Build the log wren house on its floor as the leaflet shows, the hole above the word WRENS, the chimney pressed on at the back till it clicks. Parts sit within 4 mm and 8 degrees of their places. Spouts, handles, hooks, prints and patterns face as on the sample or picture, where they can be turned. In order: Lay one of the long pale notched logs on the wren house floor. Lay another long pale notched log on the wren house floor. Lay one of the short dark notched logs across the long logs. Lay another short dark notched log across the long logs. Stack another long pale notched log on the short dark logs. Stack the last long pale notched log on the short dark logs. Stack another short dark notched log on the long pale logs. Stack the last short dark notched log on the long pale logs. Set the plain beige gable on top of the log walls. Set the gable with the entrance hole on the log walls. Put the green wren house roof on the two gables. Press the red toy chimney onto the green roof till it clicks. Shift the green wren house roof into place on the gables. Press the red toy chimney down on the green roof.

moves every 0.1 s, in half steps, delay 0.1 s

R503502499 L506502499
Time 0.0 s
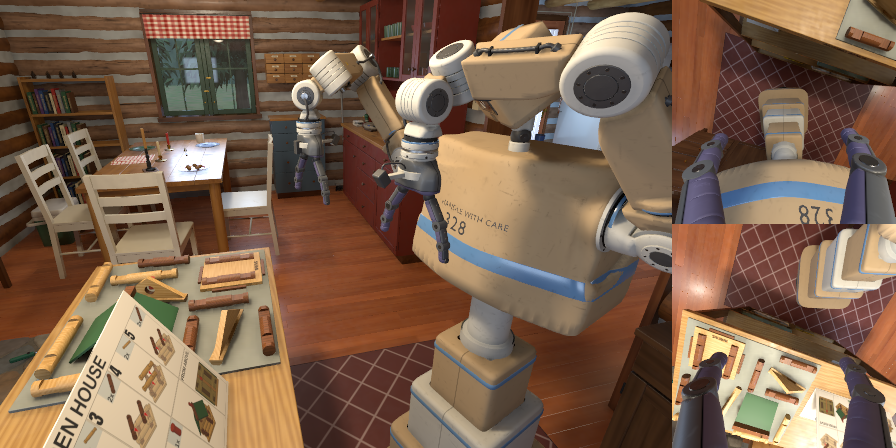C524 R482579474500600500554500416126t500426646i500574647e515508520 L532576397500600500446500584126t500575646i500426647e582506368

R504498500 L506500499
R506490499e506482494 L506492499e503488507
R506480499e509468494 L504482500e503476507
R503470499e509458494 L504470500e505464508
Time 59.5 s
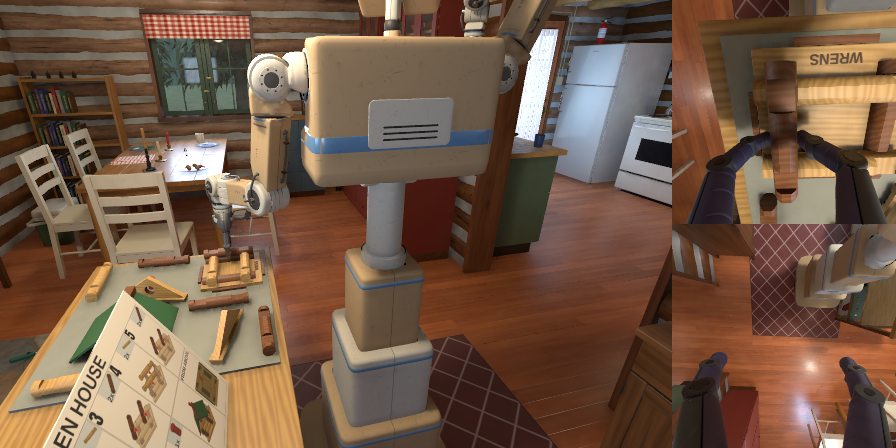C524 R606526570500600500403500477126t500426646i500574647e633451519 L406649527500600501524501403023t500520645i500480646e453584477

Lt500483494i500525490
L499502497t500494498i500509497
Lt500501500i500499500
Lt500503500i500497500
Lt500505500i500496500
L501500498t500511500i500489500
L501492498
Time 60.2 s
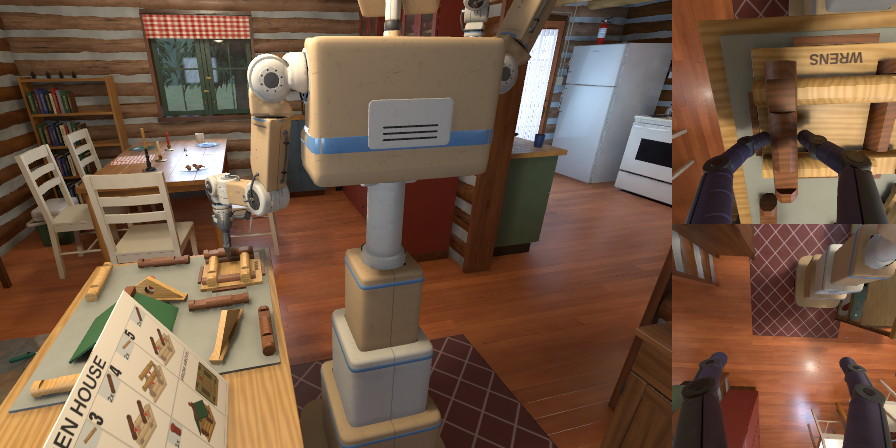C524 R606526570500600500403500477126t500426646i500574647e633451519 L406649526500600501524501403036t500527645i500474646e453584477

L499482497i500493500
L495472497499500502500
L488468497498502503500t500500501
L468474494496502509500
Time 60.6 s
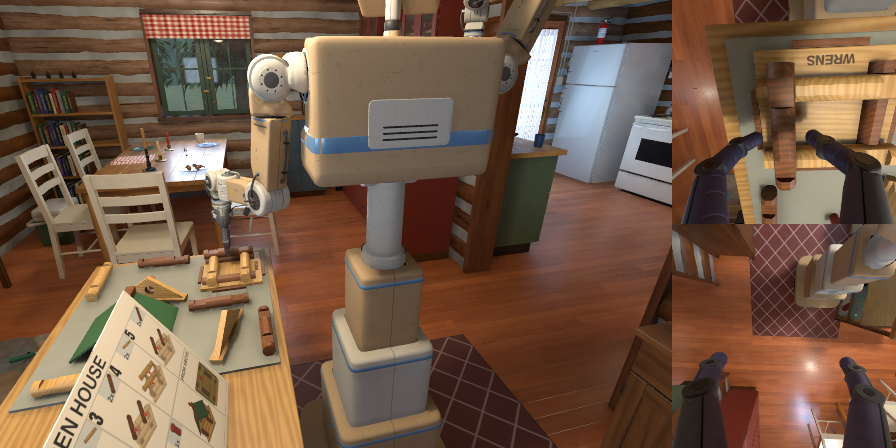C524 R606526570500600500403500477126t500426646i500574647e633451519 L405643526499600500524500403049t500533645i500468646e453584476

L445484489496502517500
L422492485494502525500
L403498485493504529500
L391506489492504531500
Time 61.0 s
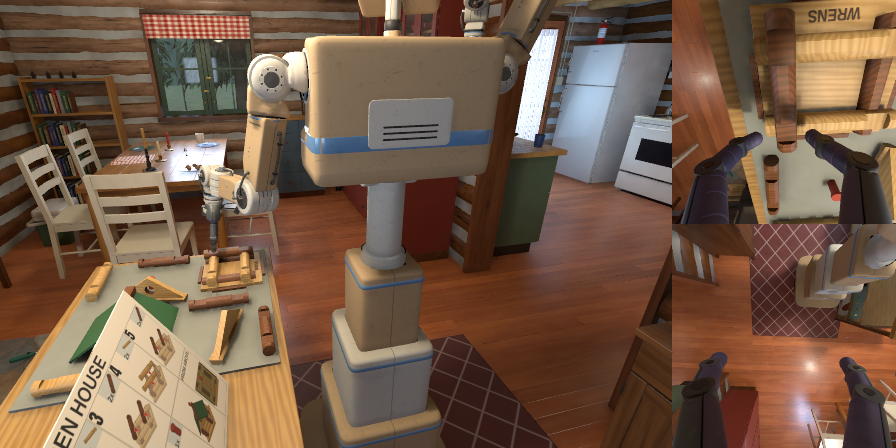C524 R606526570500600500403500477126t500426646i500574647e633451519 L393641524486599497522500402049t500533646i500468646e446583474

L388514492495504530500
L390520498497504531500
L397522501497504531500
L411520502496504528500
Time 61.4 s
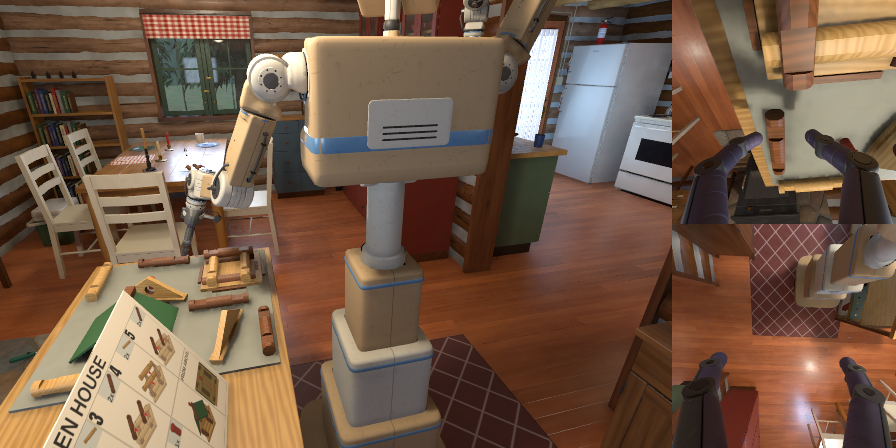C524 R606526570500600500403500477126t500426646i500574647e633451519 L370643523466594493519500402049t500533646i500468646e432579473

L430516502497504524500
L458514502499502516500
L476512501501502510500
L491508499
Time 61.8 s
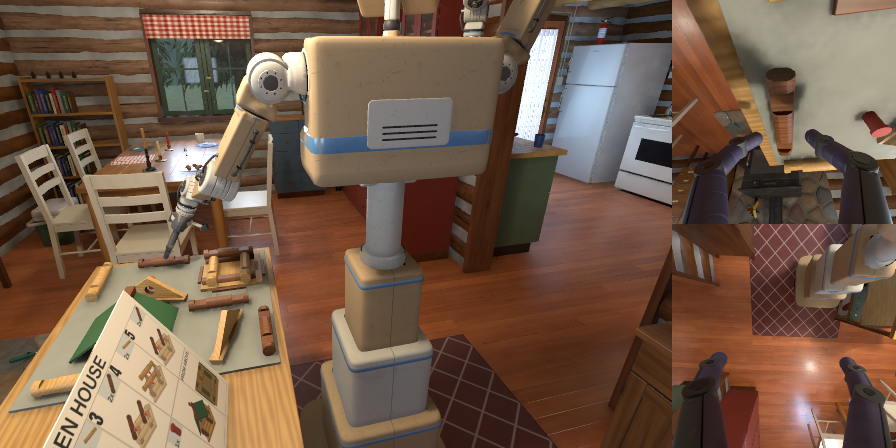C524 R606526570500600500403500477126t500426646i500574647e633451519 L357646524452588491518500402049t500533646i500468646e423574477

L498502499501500503500
hold
hold
L500502500
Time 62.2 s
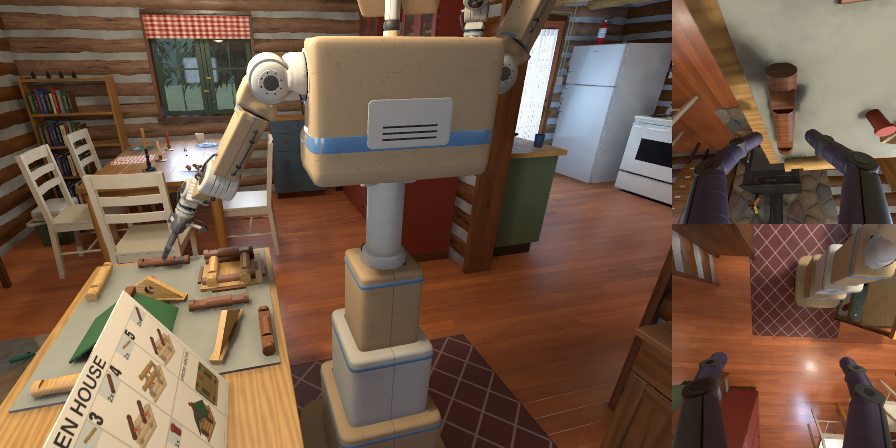C524 R606526570500600500403500477126t500426646i500574647e633451519 L356647524451587492517501402049t500533646i500468646e423573477

hold
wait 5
L503500499
hold
hold
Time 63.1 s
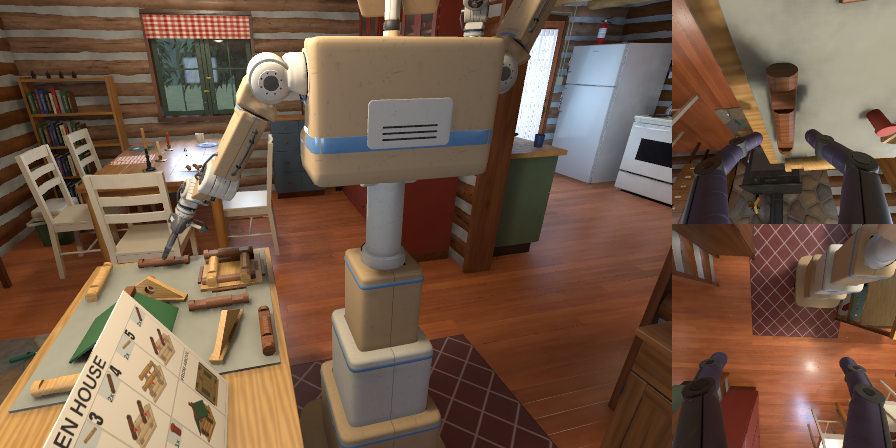C524 R606526570500600500403500477126t500426646i500574647e633451519 L356647524451587492517501402049t500533646i500468646e423573477

hold
L501512498t500495500i500504501
L501524498498502499500
L501534498t500495500i500505500
L501536498t500494500i500506500
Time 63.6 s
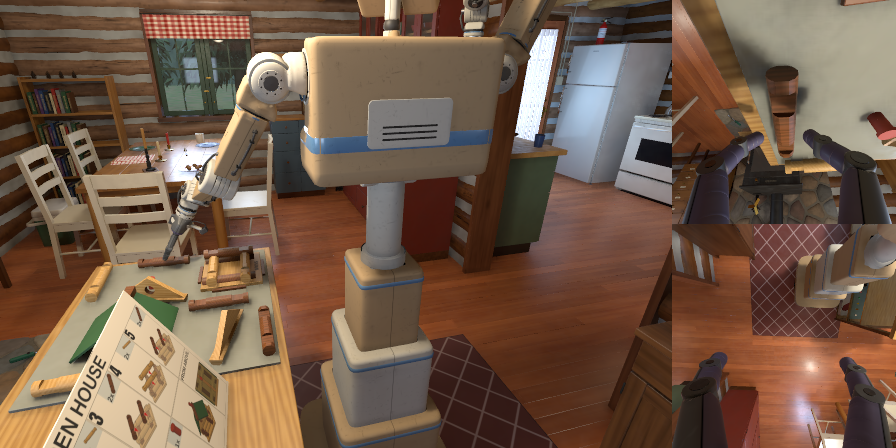C524 R606526570500600500403500477126t500426646i500574647e633451519 L356649524451587492517500401043t500529646i500470647e423573479

L501530498t500494500i500506500
L501524498t500494500i500505500
L501514498t500494500i500505500
Lt500494500i500506500
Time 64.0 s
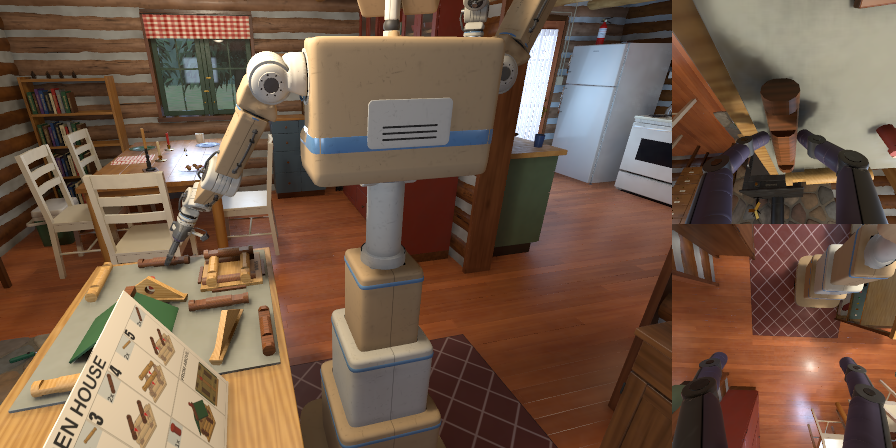C524 R606526570500600500403500477126t500426646i500574647e633451519 L356655524451587491517500401029t500522646i500476647e423572483

Lt500498499i500502499
Lt500490496i500515495
Lt500482492i500527488
Lt500476489i500535483
hold
